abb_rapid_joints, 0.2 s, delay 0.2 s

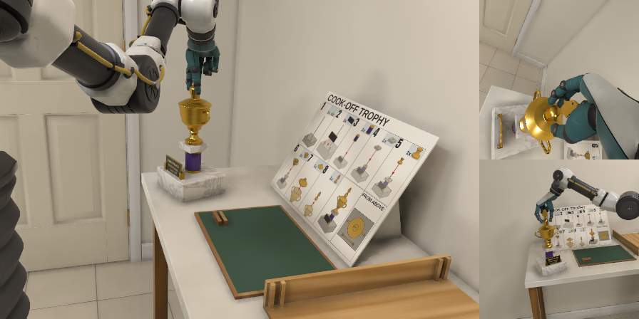R joints 57 12 63 11 -84 -6, 676 -329 274, 0 0 -100, 100 1 0, 27, tips 7 26 125, 31 65 125, 11 71 126, -10 42 62, -21 40 55. Torso joints 426. Base. Camera -458 -440 498, 94 -1 -34, 1 -100 6
MoveAbsJ [57.1,11.5,63.4,11.2,-83.6,-6.1], vmax, fine, tool0;
g_MoveTo 26.6;
Set_thumb [7.0,26.5,124.7];
Set_index [31.5,64.9,125.1];
Set_middle [11.2,71.2,125.7];
Set_ring [-10.0,41.7,62.2];
Set_little [-21.2,40.3,55.5];
Set_torso [426.1];
Set_base [0.0,0.0,0.0];

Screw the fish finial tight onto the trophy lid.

MoveAbsJ [57.1,11.6,63.5,11.2,-83.6,-6.0], vmax, fine, tool0;
g_MoveTo 2.2;
Set_thumb [17.4,46.7,121.3];
Set_index [25.6,53.1,122.7];
Set_middle [9.9,56.7,122.3];
Set_ring [-10.0,41.7,61.9];
Set_little [-21.2,40.4,55.0];
Set_base [0.0,-0.1,0.0];
